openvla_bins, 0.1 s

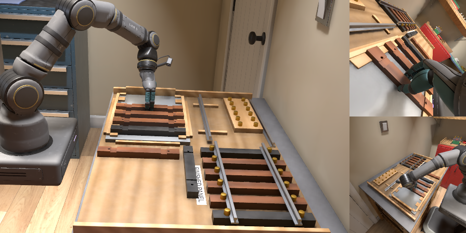R -82 -35 1346, -6 91 42, 5 42 -91, 21, tips 13 23 106, 18 57 107, 4 57 108. Base. Camera 578, 6 -91 -41

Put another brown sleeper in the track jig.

128 128 128 128 128 128 73 128 126 128 128 131 128 128 131 128 128 128 128
